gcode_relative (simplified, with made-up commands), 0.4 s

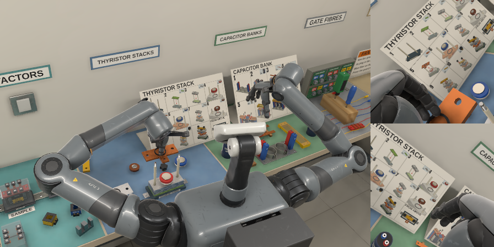R 461 -352 320, 0 0 -100, 100 0 0, 96, tips 17 -13 122, 29 106 124, 6 107 125, -18 107 121. L 465 45 210, 0 -2 -100, -96 28 -1, 24, tips 14 -29 124, 25 -66 125, 6 -71 125, -13 -42 57. Base. Camera -465 414 1126, 70 -35 -62, -39 -92 7

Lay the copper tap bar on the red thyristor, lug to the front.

T2 G91 G1 X-16.8 Y-18.1 Z-7.3 A0.1 B0.2 C2.4 S8.6
